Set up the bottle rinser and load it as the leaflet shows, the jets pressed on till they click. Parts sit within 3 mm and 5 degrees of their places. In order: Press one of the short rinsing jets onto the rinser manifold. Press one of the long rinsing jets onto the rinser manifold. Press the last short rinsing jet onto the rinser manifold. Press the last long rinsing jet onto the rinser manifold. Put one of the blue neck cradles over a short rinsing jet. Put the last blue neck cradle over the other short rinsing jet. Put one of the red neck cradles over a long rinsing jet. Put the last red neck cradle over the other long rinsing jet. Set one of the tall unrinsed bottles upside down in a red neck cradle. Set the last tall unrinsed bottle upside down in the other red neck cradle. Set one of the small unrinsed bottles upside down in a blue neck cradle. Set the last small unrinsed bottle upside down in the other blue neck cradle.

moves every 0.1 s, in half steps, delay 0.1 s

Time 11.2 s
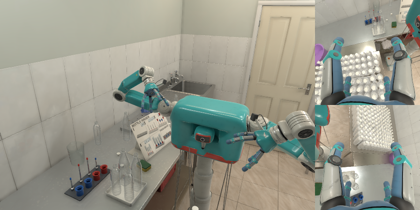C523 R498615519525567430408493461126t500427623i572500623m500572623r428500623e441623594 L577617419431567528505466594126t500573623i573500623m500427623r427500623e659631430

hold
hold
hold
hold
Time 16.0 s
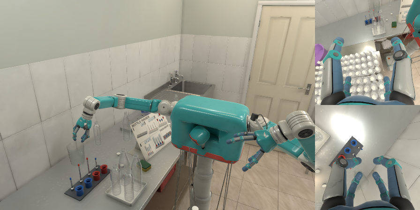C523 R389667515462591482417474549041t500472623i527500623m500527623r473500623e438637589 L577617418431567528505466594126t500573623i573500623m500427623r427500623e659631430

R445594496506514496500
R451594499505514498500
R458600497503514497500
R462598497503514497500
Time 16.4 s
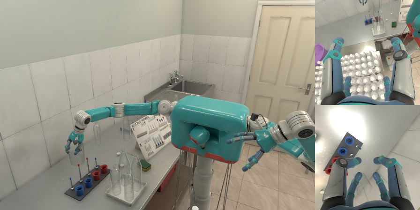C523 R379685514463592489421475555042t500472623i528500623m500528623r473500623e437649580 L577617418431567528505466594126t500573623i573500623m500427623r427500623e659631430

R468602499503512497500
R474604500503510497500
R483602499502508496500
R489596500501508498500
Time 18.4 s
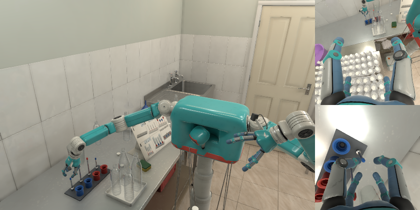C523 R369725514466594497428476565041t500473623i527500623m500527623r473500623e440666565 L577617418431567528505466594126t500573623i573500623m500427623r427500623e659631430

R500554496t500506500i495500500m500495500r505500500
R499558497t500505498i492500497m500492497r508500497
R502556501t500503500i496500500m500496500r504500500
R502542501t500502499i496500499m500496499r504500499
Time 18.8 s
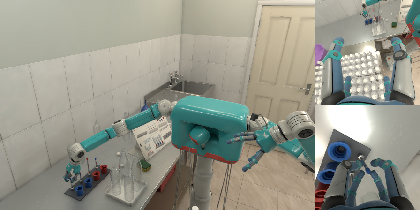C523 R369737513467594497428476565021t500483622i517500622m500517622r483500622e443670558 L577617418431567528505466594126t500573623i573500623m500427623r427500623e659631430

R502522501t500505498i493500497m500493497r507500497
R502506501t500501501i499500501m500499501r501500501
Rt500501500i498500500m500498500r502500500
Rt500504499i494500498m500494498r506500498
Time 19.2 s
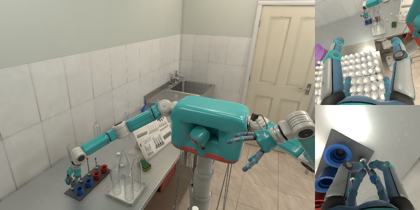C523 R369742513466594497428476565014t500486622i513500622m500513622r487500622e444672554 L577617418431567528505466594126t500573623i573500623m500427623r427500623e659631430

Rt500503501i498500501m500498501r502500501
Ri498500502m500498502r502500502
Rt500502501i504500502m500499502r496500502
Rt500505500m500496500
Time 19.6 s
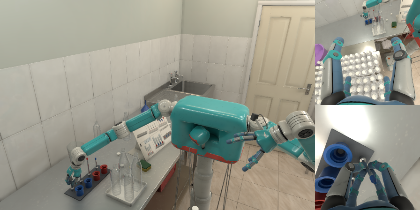C523 R369742513466594497428476565009t500489623i511500623m500511623r489500623e444672555 L577617418431567528505466594126t500573623i573500623m500427623r427500623e659631430

Rt500505500m500495500
Rt500501499i498500499m500498499r502500499
Rt500503497i492500497m500492495r508500497
Rt500505496i490500496m500490494r510500496
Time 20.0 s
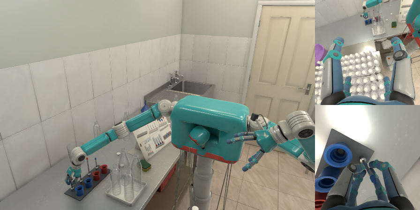C523 R369742513466594497428476565006t500490624i513500623m500510624r487500623e444672555 L577617418431567528505466594126t500573623i573500623m500427623r427500623e659631430

R500494500
R500484500m500493496
R499468502
R499448502
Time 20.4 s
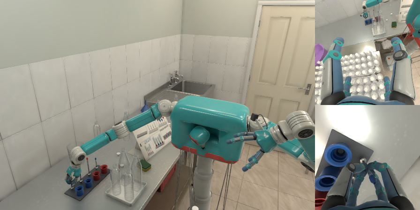C523 R369740513466594497428476565004t500491623i509500622m500508623r491500622e444672555 L577617418431567528505466594126t500573623i573500623m500427623r427500623e659631430

R499430502
R501408503e480460537
R501392503
R499382502
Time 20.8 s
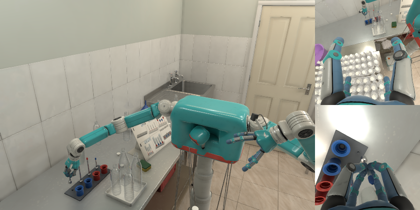C523 R369727513466594497428476565004t500491623i509500622m500508623r491500622e441667562 L577617418431567528505465594126t500573623i573500623m500427623r427500623e659631430

R500384500
R500384500
R502382501
R502382501
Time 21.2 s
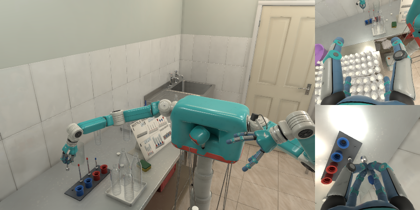C523 R369700513466594497428476565004t500491623i509500622m500508623r491500622e438656566 L577617418431567528505466594126t500573623i573500623m500427623r427500623e659631430

R502382501
R499382502
R499388502500498500500
R501404503
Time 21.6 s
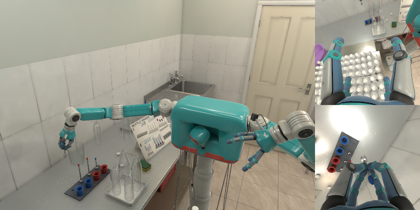C523 R369675513466594497428476565004t500491623i509500622m500508623r491500622e436646564 L577617418431567528505466594126t500573623i573500623m500427623r427500623e659631430

R502424501
R502456501
hold
hold
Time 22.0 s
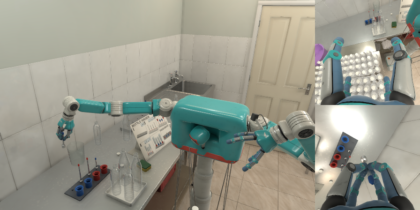C523 R369663513466594497428476565004t500491623i509500622m500508623r491500622e436638561 L577617418431567528505466594126t500573623i573500623m500427623r427500623e659631430

R499498502
hold
hold
B497500500
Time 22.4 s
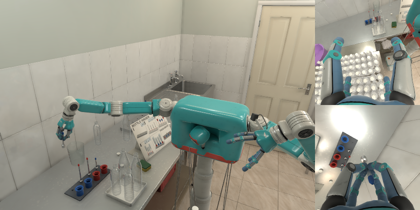C523 R369663513466594497428476565004t500491623i509500622m500508623r491500622e436638561 L577617418431567528505466594126t500573623i573500623m500427623r427500623e659631430

Ri495499497r506499497 B490500500
Ri495499497m500494497r506499497 B483500500
Ri495499498r506499497 B476500500
Ri495499498r506499497 B470500500
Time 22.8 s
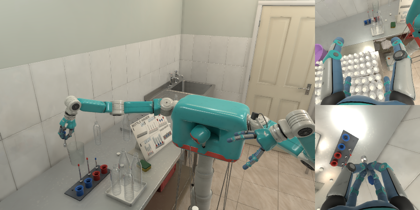C523 R371663517466594497428476564004t500491623i509500621m500508623r491500622e438638564 L580617423431567528505465594126t500573623i573500623m500427623r427500623e661631433

Ri495499498r506499497 B463500500
Ri495499497r506499497 B457500500
Ri495499497r506499497 B451500500
Ri495499497r506499497 B446500500
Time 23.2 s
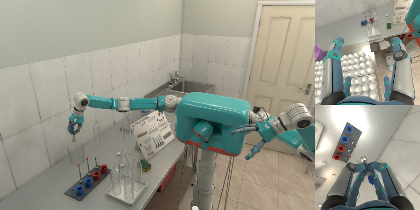C523 R379663532466594497428476564004t500491623i509500622m500508623r491500622e445638578 L587617437431567528505465594126t500573623i573500623m500427623r427500623e668631447

Ri495499498r506499497 B441500500
Ri495498498r506498497 B437500500
Ri495498498r506498497 B433500499
Ri495498497r506498497 B431500499
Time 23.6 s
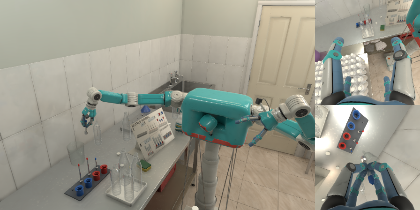C523 R391663555466594497428476565004t500491623i509500622m500508623r491500622e456638600 L599617460431567528505465594126t500573623i573500623m500427623r427500623e679631469

Ri495498497r506498497 B429500499
Ri495498497r506498497 B427500499
Ri495498498r506498497 B426500499
Rt500506497i495498498r506498497 B426500499
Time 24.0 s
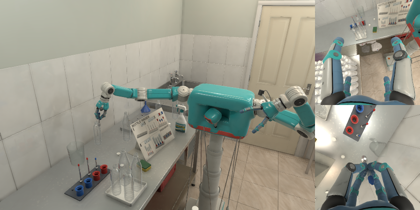C523 R405663582466594497428476565004t500491623i509500622m500508623r491500622e470638627 L613617487431567528505465594126t500573623i573500623m500427623r427500623e693631496

Ri495498498r506498497 B427500499
Ri495498497r506498497 B428500499
Ri495498497r506498497 B430500499
Ri495498497r506498497 B434500499
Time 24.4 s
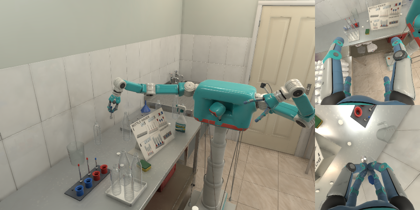C523 R419663611466594497428476565004t500491623i509500622m500508623r491500622e485638655 L628617515431567528505466594126t500573623i573500623m500427623r427500623e708631524

Ri495498497r506498496 B436500499
Ri495498497r506498496 B441500500
Ri495498498r506498497 B445500500
Ri495498497r506498497 B451500500
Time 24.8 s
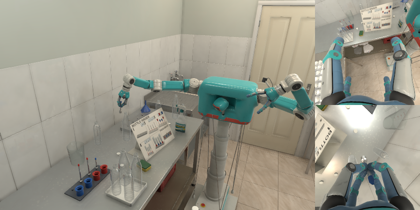C523 R432663635466594497428476565004t500491623i509500621m500508623r491500621e498638679 L640617539431567528505466594126t500573623i573500623m500427623r427500623e720631548

Ri495498497r506498497 B457500500
Ri495498497r506498497 B462500500
Ri495498498r506498497 B468500500
Ri495498498r506498497 B475500500
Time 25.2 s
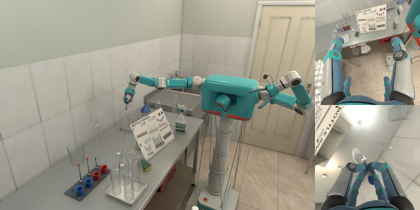C523 R440663650466594497428476565004t500491623i509500621m500508623r491500621e506638696 L648617555431567528505466594126t500573623i573500623m500427623r427500623e729631565

Ri495498498r506498497 B482500500
Ri495498497m500495497r506498497 B490500500
Ri495498497r506498497
Ri495498497r506498497
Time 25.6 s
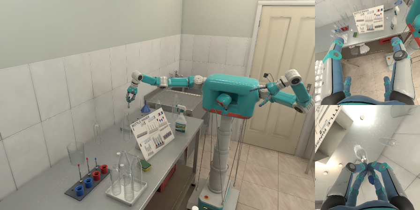C523 R443662656466594497428476565004t500491623i509500622m500508623r491500621e510638703 L652617561431567528505466594126t500573623i573500623m500427623r427500623e733631572

Ri495498498r506498497
Ri495498498r506498497
Ri495498498r506498497
Ri495498498r506498497
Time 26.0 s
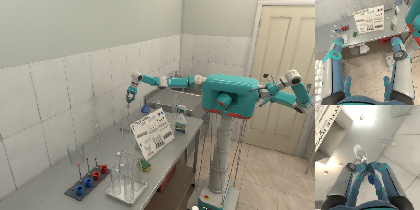C523 R443663656466594497428476565004t500491623i509500622m500509622r491500621e510638703 L651617561431567528505466594126t500573623i573500623m500427623r427500623e733631572

Ri495498497r506498497
Ri495498497r506498497
Ri495498497r506498497
Ri495498498r506498497
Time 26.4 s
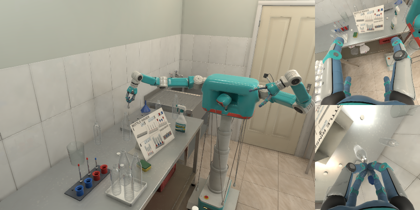C523 R443663656466594497428476565004t500491623i509500621m500509622r491500621e510638703 L651617560431567528505466594126t500573623i573500623m500427623r427500623e733631572

R501496507t500509495i490498495m499489495r511498494
R501496524501502498500t500515491i481498488m499479487r520498487
R498500545499504497500t500520486i474498480m499472479r526498480
R498512573499504497500i474498480r526498480
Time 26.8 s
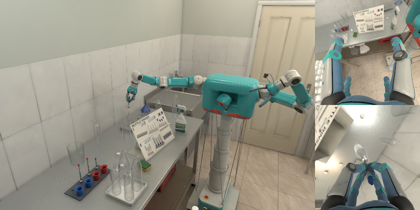C523 R443663659467594498428476565002t500492622i508500621m500508622r492500621e510638705 L651617560431567528505465594126t500573623i573500623m500427623r427500623e733631572

R497528590500504496500t500520486i475498480r525498480
R498538597500504496500i475498480r525498480
R499542595500504496500i475498480r525498480
R499544595499504497500i475498480r525498480
